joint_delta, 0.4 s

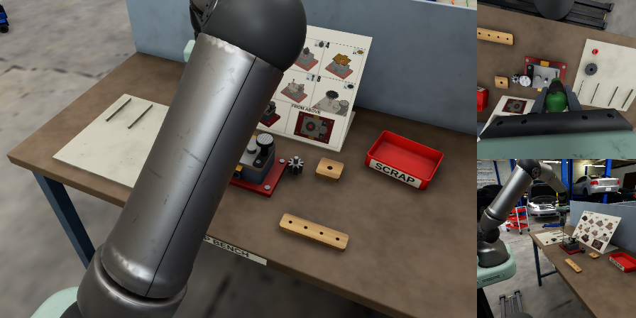R joints 25 38 57 92 -34 68 24, 561 129 239, 0 0 -100, -27 96 0, 33. Torso joints 587. Camera -47 -217 741, 64 31 -70, 43 -90 -1

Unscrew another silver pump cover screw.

R553572617498402552034467
